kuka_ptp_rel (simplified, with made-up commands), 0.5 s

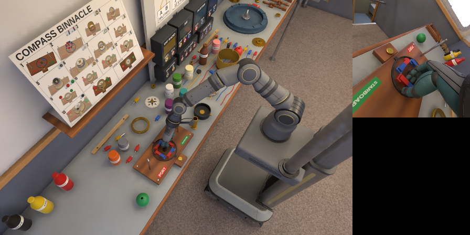R joints -4 52 37 85 0 33 -66, 463 324 39, 4 -8 -100, 1 100 -8, 21, tips 12 23 105, 20 55 106, 5 57 104. Torso joints 528. Base. Camera 165 735 1069, 28 -45 -85, -83 -55 1

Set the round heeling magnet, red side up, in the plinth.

PTP_REL {A1 1.47, A2 -7.52, A3 2.04, A4 -0.61, A5 1.61, A6 7.19, A7 2.53}
GRIP(20.7)
SET_middle({middle_x -0.5, middle_y -5.0, middle_z -0.1})
